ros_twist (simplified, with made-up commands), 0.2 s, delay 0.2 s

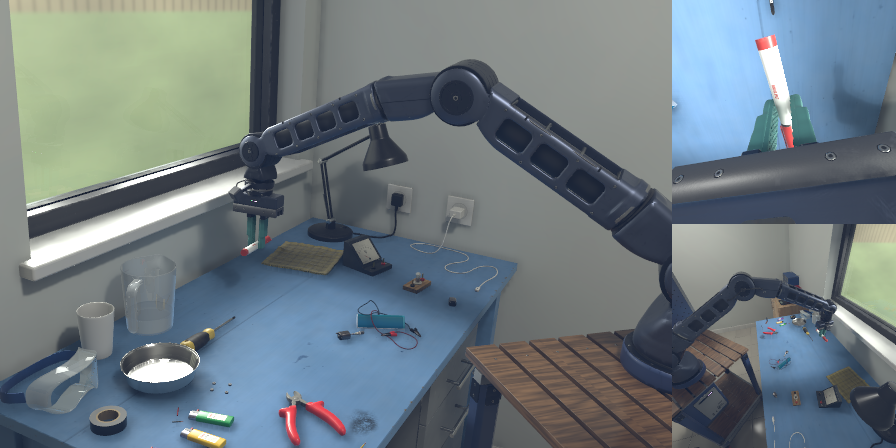R 767 609 908, -6 4 -100, 61 79 -1, 16. Camera -777 944 1506, 89 -31 -32, -31 -95 6

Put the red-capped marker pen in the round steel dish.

twist: {linear: {x: -0.187, y: 0.153, z: -0.011}, angular: {x: 0.04, y: 0.06, z: 0.10}}
gripper: {position: 0.000}
